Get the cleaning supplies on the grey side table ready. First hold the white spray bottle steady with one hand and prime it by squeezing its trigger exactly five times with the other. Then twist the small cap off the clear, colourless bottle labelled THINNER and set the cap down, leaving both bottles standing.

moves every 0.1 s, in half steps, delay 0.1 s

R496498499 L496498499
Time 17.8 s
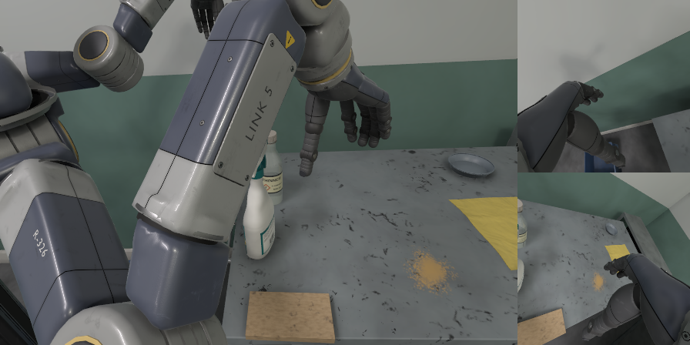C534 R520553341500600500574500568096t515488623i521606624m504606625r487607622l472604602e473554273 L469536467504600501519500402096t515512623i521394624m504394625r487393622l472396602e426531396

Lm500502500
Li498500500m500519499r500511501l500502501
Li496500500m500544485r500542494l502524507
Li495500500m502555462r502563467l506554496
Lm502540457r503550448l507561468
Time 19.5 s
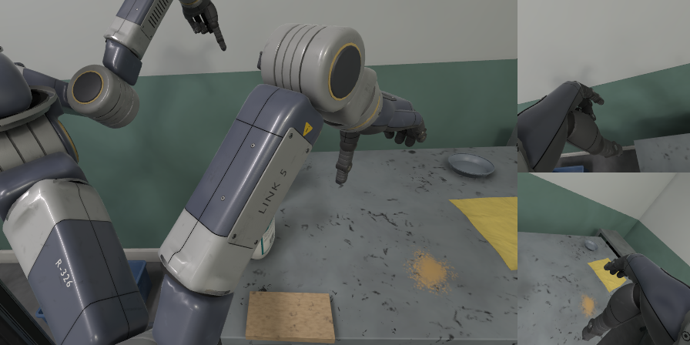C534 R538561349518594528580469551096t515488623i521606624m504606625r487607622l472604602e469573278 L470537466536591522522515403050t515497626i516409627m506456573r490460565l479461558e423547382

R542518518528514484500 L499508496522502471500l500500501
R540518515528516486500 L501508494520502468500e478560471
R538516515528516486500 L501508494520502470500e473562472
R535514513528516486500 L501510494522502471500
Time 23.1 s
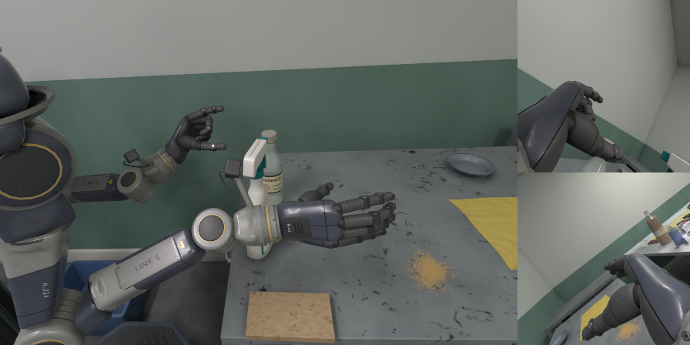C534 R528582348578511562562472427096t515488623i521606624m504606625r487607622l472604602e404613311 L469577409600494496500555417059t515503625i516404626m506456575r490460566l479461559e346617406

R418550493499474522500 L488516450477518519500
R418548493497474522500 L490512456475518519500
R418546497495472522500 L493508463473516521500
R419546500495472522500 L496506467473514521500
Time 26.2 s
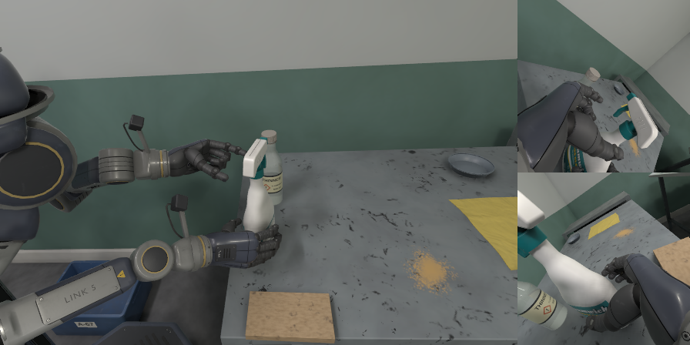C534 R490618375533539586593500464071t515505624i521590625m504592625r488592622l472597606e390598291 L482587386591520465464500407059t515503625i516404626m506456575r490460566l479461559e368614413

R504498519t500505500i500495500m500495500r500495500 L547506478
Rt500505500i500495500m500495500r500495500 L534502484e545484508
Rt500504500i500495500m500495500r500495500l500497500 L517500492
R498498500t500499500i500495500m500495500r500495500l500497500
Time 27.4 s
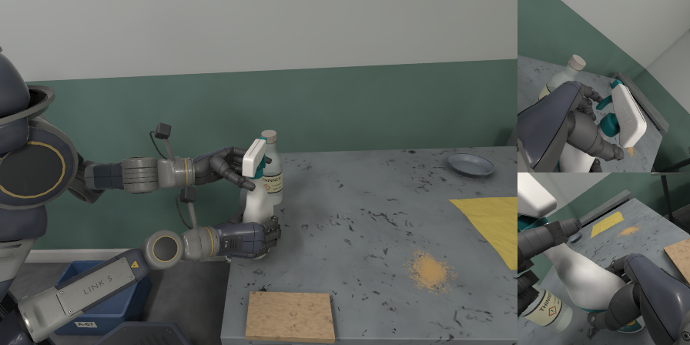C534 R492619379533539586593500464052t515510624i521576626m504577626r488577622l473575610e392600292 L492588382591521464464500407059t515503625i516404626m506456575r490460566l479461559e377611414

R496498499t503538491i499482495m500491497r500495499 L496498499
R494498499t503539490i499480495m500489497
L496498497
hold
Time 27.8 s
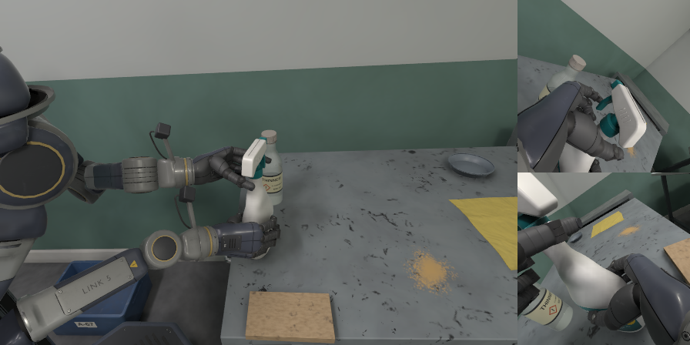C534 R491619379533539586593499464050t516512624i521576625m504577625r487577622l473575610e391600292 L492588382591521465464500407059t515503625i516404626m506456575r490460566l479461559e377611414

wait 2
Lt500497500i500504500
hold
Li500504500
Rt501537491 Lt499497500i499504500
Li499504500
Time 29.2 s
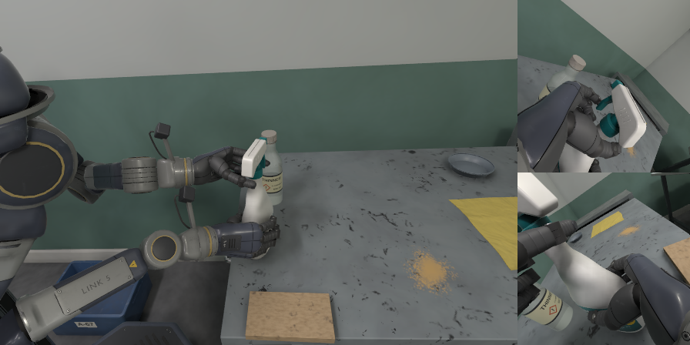C534 R491618379533539586593499464050t515512625i521576625m504577625r487577622l473575610e391600292 L492588382591521464464500407045t515495625i515413626m506456575r490460566l479461559e377611414

Lt500498500
Lt500498500i500499500
hold
Lt500498500i500499500
hold
Lt500498500i500499500
hold
Lt500498500i500499500
hold
Lt500498500i500499500
hold
Rt500538490m501489498 Lt500498500i500499500
Li500499500
Lt500498500
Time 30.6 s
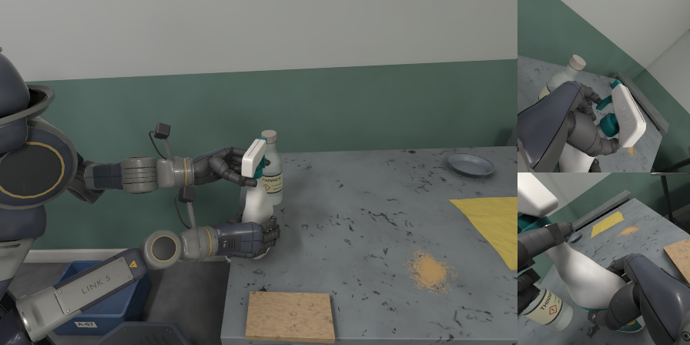C534 R491618379533539586593499464050t515512624i521576625m504577625r487577622l473575610e391600292 L492588382591521464464500407041t515489625i515411626m506456575r490460566l479461559e377611414

Li501499500
Lt500498500
Li500499500
hold
Lt500498500i500499500
Li500499500
R498498500 Lt500503500
Lt500493499i500509500m500500499r500500499l500500499
Lt501479496i501523499m500500497r500500497l500500498
Lt503465491i503536495l501500497
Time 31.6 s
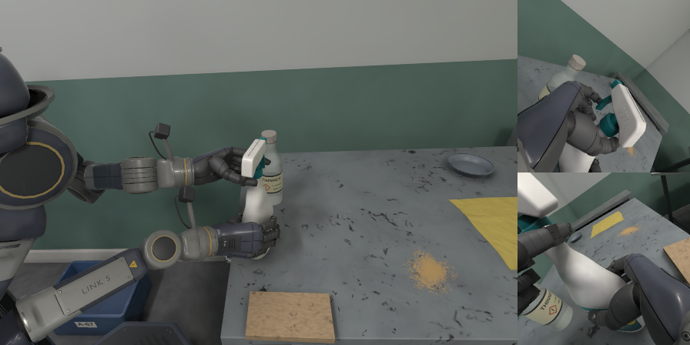C534 R491618379533539586593500464050t515512624i521576625m504577625r487577622l473575610e391600292 L492588382591521464464500407036t515486625i515414626m506456574r490460566l479461559e377611414

Lt503464489i503535493m500500497r500500497
Lt503459485i504536488m500500497r500500497l501499497
Lt504461485i504534487m500500497r500500497
Lm500500497r500500497l500500498
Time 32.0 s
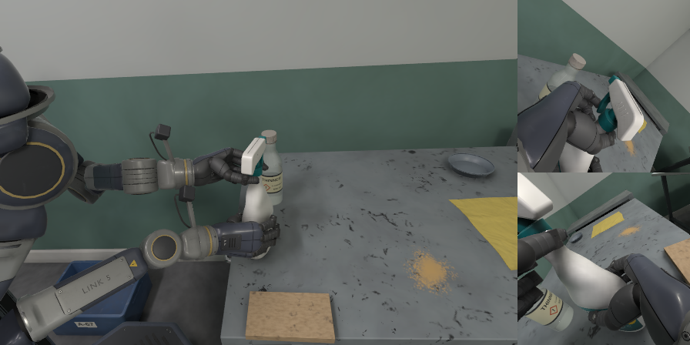C534 R491618379533539586593499464050t514512624i521576625m504577625r487577622l473575610e391600292 L492589382591521464464500407019t515475623i514427625m506456570r490460562l479460555e377611414

Li506533488m500500497r500500497l500500498
Lt505461484m500500497l500500498
hold
Rt503538491l499499500 Lt502479494i503518496
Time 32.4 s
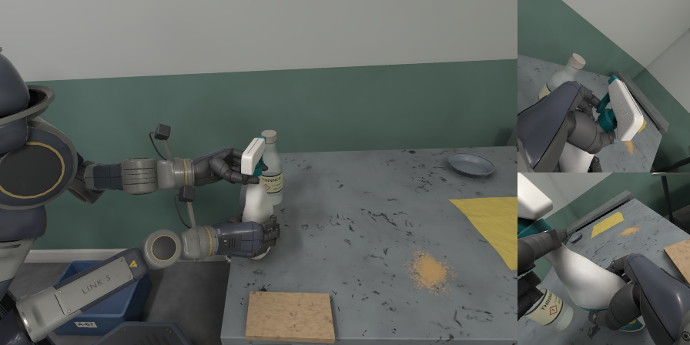C534 R491618379533539586593499464050t514512624i521576625m504577625r487577622l473575610e392600292 L492589381591521464463500407019t515475624i514427625m506456566r491460558l479460553e377611414

Lt500501500i500501500m500500502r500500501l500500501
Lt500501500i500499500m500500502
Lt500502500i500498500
Lt501498499i500501499
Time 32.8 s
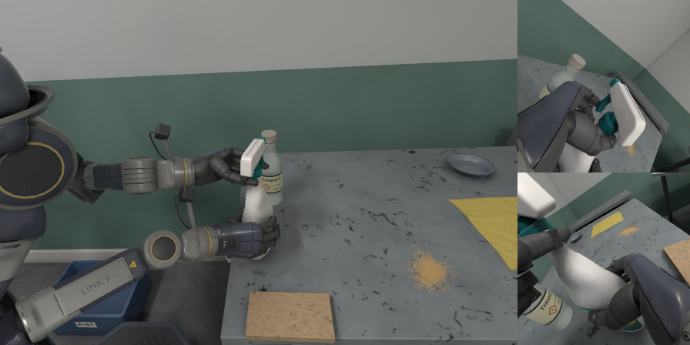C534 R491618378533540586593499464050t515512624i521576625m504577625r487577622l472575610e391600292 L492588382591521464464500407031t513483624i514419625m506456567r491460559l479460554e377611414

Lt502504500i500498500m500500502r500500502l500500502
Lt503510500i501493500m500500504r500500503l500501504
Lt504511500i502493500m500500505r500500504
Li502494500m500500504r499499503l500500503
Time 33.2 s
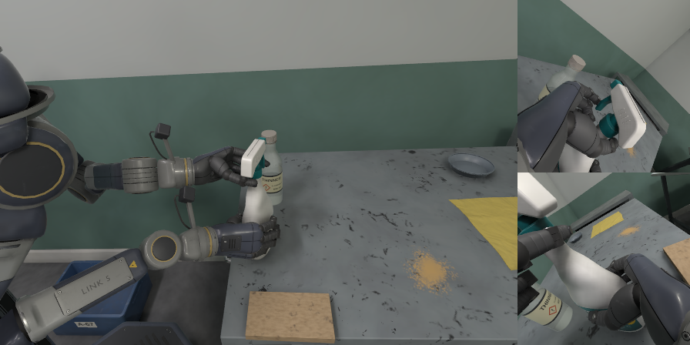C534 R491619378533539586593499464050t515512625i521576625m504577625r487577622l472575610e391600292 L492588382591520465464500407043t515492624i515412625m506456571r491460562l479461557e377611414

Lt501502500i501501500r499500503
Lt500498500i500503500l500500502
Lt499497500m500500501r500500502
hold
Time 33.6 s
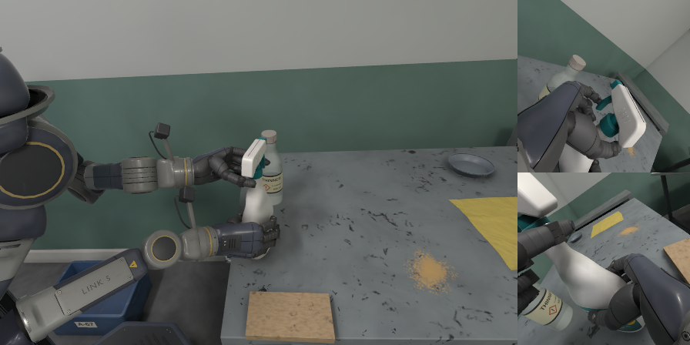C534 R491618379533539586593500464050t515512625i521576625m504577625r487577622l472575610e391600292 L492588382591521465464500407043t515493624i515413625m506456574r490460566l478461560e377611414

hold
Rt502538490i500480496m500489498l500498500 Lt500496500i500506500
Lt500495500
Lt500495500i500501500
Lt500496500
Lt500496500
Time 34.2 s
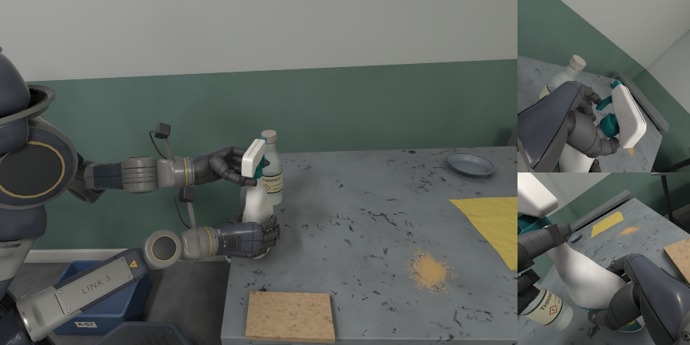C534 R491618379533539586593500464050t515512624i521576625m504577626r487577622l472575610e391600292 L492588382591521465464500407038t515488624i515414625m506456574r490460566l478461560e377611414

hold
Lt500494500i500510500
Lt502480497i502525498m500500497r500500497l501500498
Lt503466491i504539492
Rl501498500 Lt503462489i504538490m500500497r500500497l501499497
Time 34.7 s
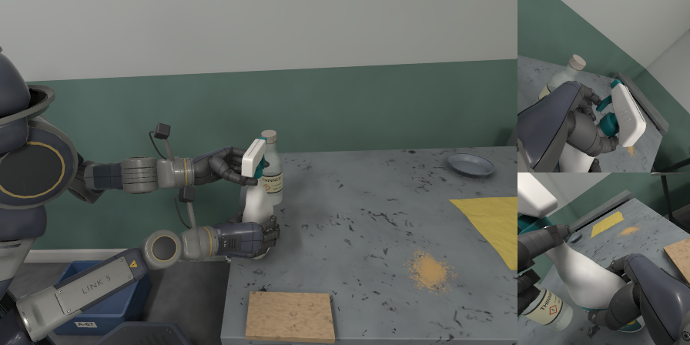C534 R491618379533539586593499464050t515512624i521576625m504577626r487577622l472575610e391600292 L492589382591521464463500407025t515481624i516426625m506456572r490460564l479461558e377611414

Lt504460486i504534488m500500497r500500497
Lt505461486i504533488m500500497l501500498
Lm500500497r500500497l500500498
Li505534487m500500497l500500498
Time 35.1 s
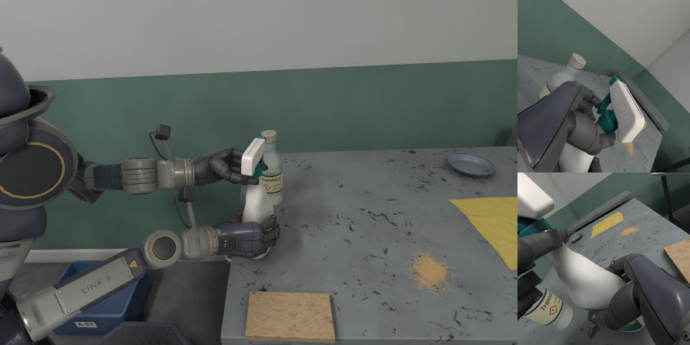C534 R491618379533539586593499464050t515512624i521576626m504577626r487577622l473575610e391600292 L492589381591521464464499407021t517478624i521428625m506456568r490460561l479460555e377611414

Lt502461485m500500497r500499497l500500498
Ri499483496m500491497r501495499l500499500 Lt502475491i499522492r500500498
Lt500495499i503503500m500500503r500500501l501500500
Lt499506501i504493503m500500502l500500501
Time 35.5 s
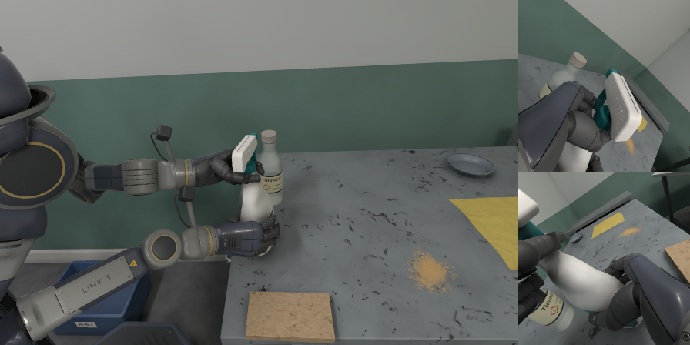C534 R491618379533539586593499464051t513510624i522575625m504577625r488577622l473575609e391600293 L492589382591521464464499407006t518469622i516441621m506455563r490460559l479460553e377611414

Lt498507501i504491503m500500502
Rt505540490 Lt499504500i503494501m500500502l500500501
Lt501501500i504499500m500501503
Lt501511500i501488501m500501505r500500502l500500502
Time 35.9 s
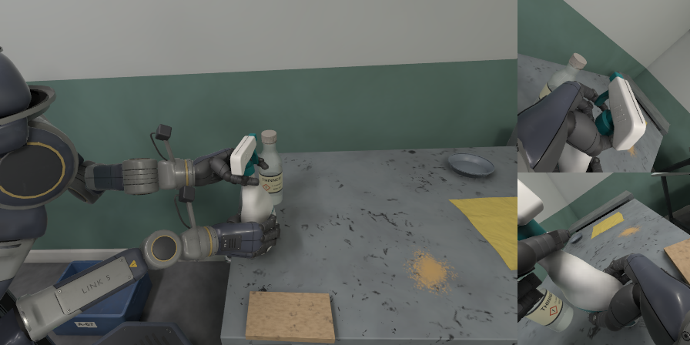C534 R491618379534539586593499464051t513510624i522575625m504577625r488577622l473575609e391600292 L492589382591520465464500407026t513481623i521426625m506456567r490460560l478460555e377611414

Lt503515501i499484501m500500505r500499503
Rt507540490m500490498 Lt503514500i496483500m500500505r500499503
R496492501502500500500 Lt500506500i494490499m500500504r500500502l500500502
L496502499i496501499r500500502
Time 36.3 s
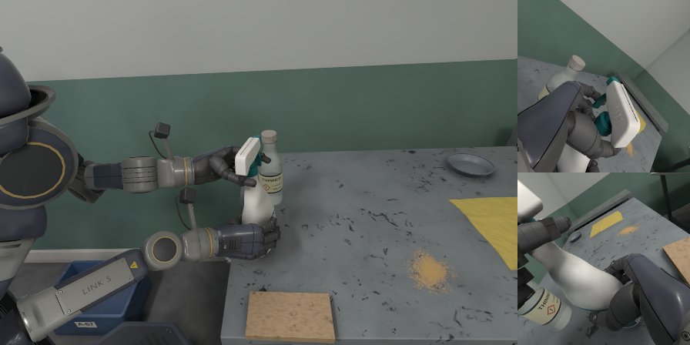C534 R491619378533540586593500464051t514511624i521576626m504577625r488578622l473575609e391600292 L492588382591520465464500407049t516496624i517408625m506456573r490459563l478460557e377611414

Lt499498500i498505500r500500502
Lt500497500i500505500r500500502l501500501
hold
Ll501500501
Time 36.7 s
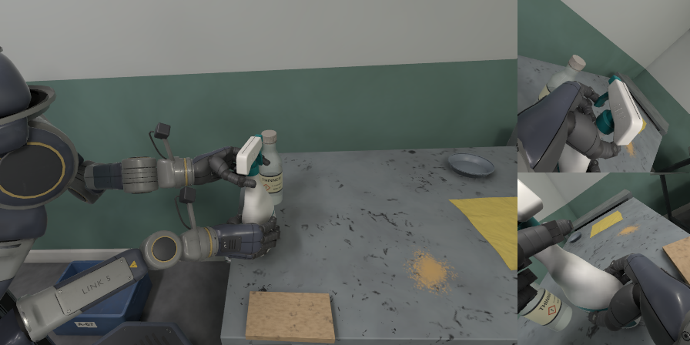C534 R491619379533539586593500464051t514511624i521576626m504577626r488577621l473575609e391600292 L492588382591521464464500407043t516493624i516413625m506456574r490459566l479460559e377611414

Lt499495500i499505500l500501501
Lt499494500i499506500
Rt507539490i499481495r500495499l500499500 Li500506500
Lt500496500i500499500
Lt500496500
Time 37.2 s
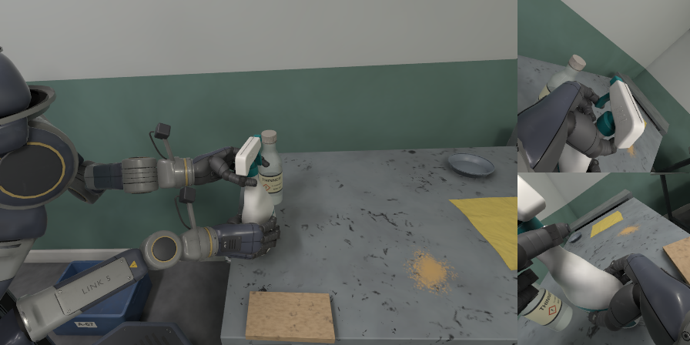C534 R491619379533539586593500464051t514511624i521576625m504577626r488577621l473575609e391600292 L492588382591521465464500407035t515488624i515418625m506456574r490459566l479461560e377611414

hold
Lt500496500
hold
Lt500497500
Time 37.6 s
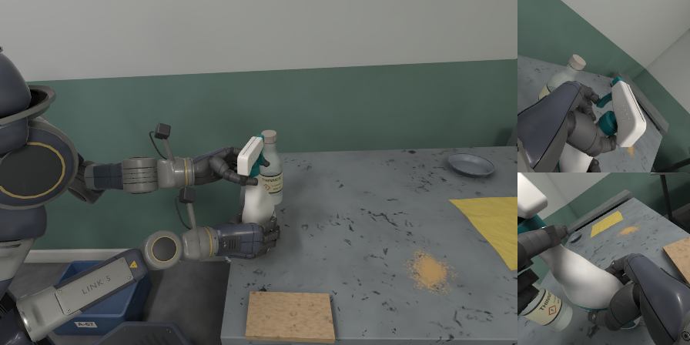C534 R491619379533539586593500464050t515511624i520576625m503577626r488577621l473574609e391600292 L492588382591521464464500407032t515482624i515415625m506456574r490459566l479461560e377611414

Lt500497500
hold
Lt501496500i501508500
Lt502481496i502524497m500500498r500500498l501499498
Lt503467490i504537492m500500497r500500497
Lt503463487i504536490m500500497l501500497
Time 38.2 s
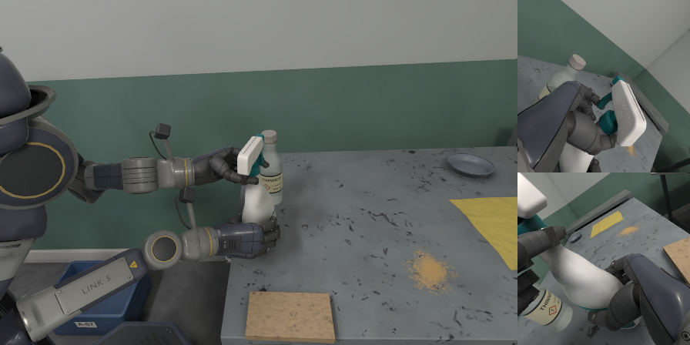C534 R491619379533539586593500464051t515511624i520576625m504577626r488577621l473574609e391600292 L492589382591521464464500407017t516474623i515429624m506456572r490459564l479461558e377611414

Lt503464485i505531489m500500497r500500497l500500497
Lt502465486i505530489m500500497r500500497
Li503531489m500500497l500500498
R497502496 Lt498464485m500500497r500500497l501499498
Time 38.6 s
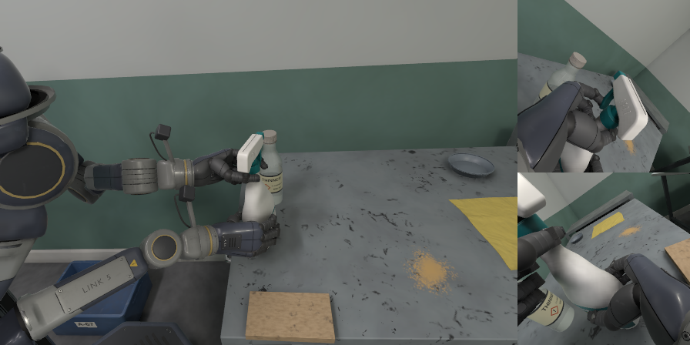C534 R491618379533538586593499464051t516511624i521576625m504577626r488577621l473574609e391600293 L492589381591521464463498407013t521473623i529434624m506456568r491459561l479461555e377611414

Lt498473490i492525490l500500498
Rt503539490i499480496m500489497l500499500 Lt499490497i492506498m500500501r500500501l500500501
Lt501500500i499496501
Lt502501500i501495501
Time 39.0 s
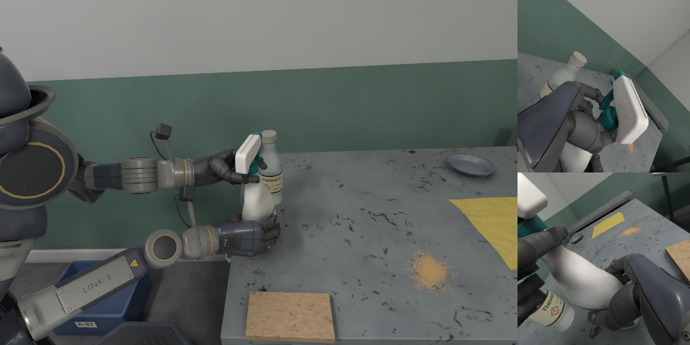C534 R491618379533539586593499464050t515511624i521576625m504577626r488577621l473574609e391600293 L492589382591521464464498407017t519476624i525432624m506456568r491460561l479460555e377611414

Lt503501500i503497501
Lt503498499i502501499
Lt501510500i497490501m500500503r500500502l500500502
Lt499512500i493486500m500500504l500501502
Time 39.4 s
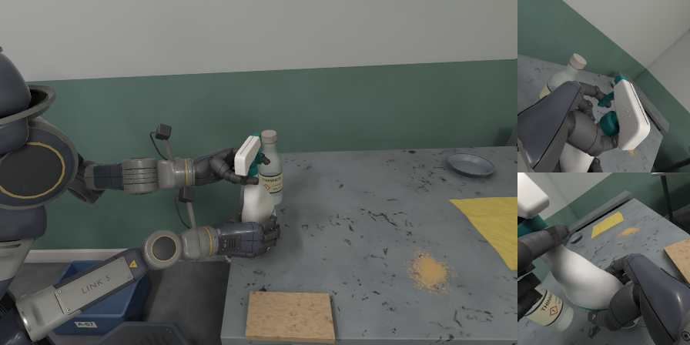C534 R491618379533539586593499464050t515511624i521576626m504577626r488577621l473574609e391600292 L492589382591521465464500407031t518485624i528421626m506456569r491460562l479460556e377611414

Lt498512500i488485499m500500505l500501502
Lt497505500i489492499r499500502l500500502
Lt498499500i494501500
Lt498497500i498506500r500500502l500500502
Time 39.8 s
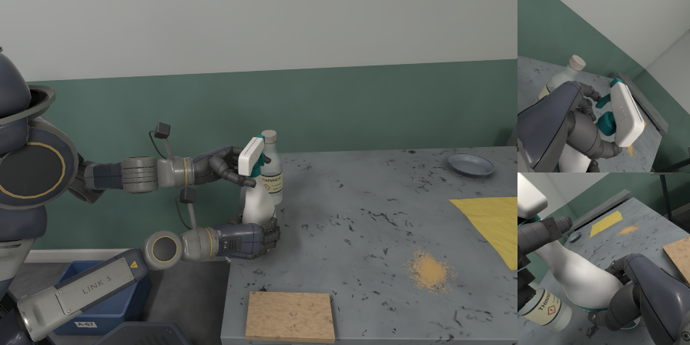C534 R491619379533539586593500464050t515511624i520576626m503577626r487577621l473574609e391600292 L492588382591520464464500407048t516495624i515408625m506456574r490460564l478461558e377611414

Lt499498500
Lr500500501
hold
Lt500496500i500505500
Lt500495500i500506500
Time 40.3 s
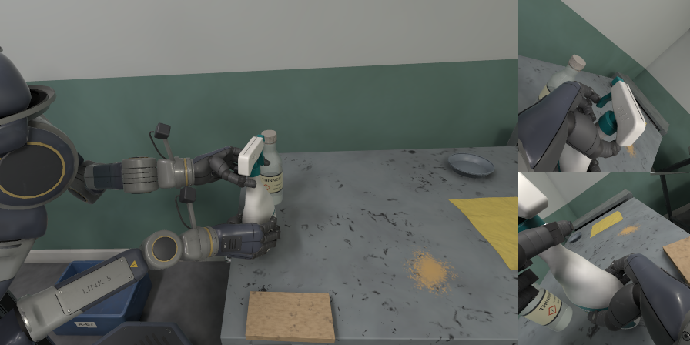C534 R491619379533539586593500464050t515511624i520576626m503577626r487577621l473574609e391600292 L492588382591521464464500407043t515493624i515413625m506456574r490460566l478461560e377611414

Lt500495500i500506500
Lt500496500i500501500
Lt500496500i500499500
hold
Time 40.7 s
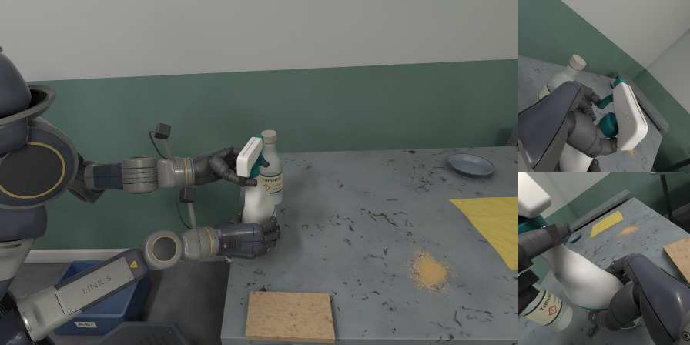C534 R491619379533539586593500464050t515511624i520576626m503577626r487577621l473574609e391600292 L492588382591521465464500407035t515487624i515418625m506456574r490460566l478461560e377611414

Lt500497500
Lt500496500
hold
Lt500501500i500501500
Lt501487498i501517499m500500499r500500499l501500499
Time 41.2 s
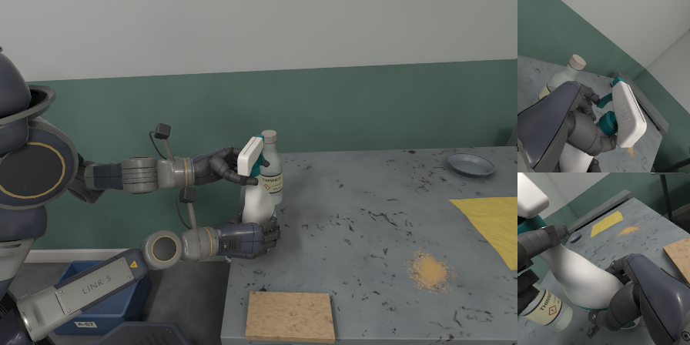C534 R491619379533539586593500464050t515511624i520576626m503577626r487577621l473574609e391600292 L492588382591521464464500407032t515484624i515416625m506456574r490460566l478461560e377611414

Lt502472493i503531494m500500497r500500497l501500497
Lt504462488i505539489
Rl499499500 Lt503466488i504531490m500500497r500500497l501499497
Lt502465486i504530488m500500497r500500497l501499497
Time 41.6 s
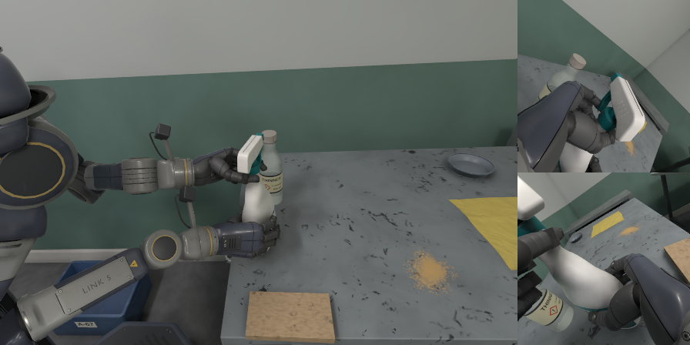C534 R491618379533539586593500464050t515511624i520576626m503577626r488577621l473574609e391600293 L492589382591521464464500407014t518473623i517432624m506456571r490460563l479461557e377611414

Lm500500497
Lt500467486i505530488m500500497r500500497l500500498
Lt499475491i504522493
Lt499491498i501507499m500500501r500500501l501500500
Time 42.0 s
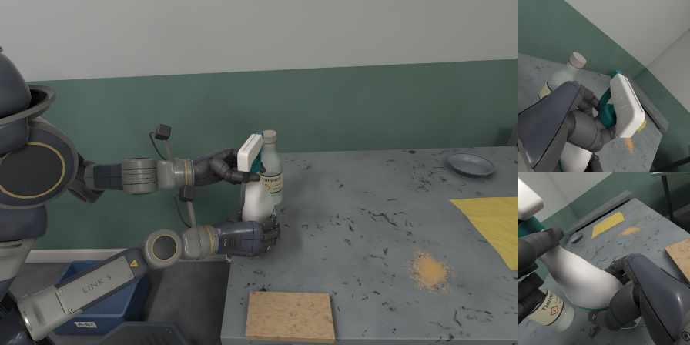C534 R491618379533539586593499464050t515511624i520576626m503577626r488577621l472574609e391600293 L492589381591521464463499407009t520470623i517435623m506456567r490460559l479460554e377611414

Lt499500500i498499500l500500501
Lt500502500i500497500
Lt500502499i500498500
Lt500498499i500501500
